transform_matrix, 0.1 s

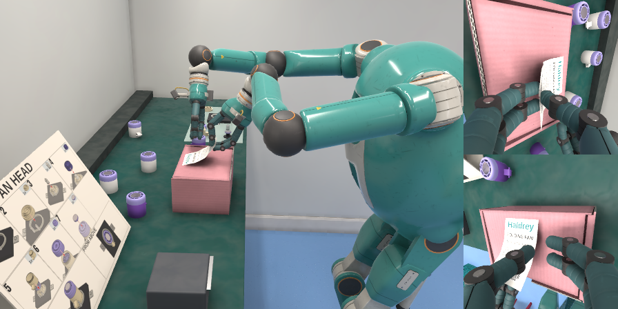R 591 -63 162, 2 46 -89, 1 -89 -46, 13, tips 0 -16 146, 12 14 147, -12 14 146. L 528 9 161, 55 -2 -83, 83 -5 55, 0, tips 0 7 145, 12 -7 146, -12 -5 146. Base. Camera 445 1124 607, 3 -92 -39, -100 -4 2
right matrix: 1.000 0.012 0.015 0.591 0.003 -0.887 0.462 -0.063 0.019 -0.462 -0.887 0.162; gripper: 0.013; thumb: 0.000 -0.016 0.146; index: 0.012 0.014 0.147; middle: -0.012 0.014 0.146
left matrix: 0.049 0.831 0.553 0.528 0.999 -0.049 -0.016 0.009 0.014 0.554 -0.833 0.161; gripper: 0.000; thumb: 0.000 0.007 0.145; index: 0.012 -0.007 0.146; middle: -0.012 -0.005 0.146
base: 0.000 0.000 0.000

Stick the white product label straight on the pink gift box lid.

right matrix: 1.000 0.011 0.016 0.592 0.003 -0.887 0.462 -0.020 0.020 -0.462 -0.887 0.151; index: 0.012 0.015 0.147; middle: -0.012 0.015 0.147
left matrix: 0.049 0.832 0.553 0.518 0.999 -0.048 -0.016 0.010 0.013 0.553 -0.833 0.143; thumb: 0.000 -0.003 0.140; index: 0.012 -0.001 0.143; middle: -0.012 0.004 0.142
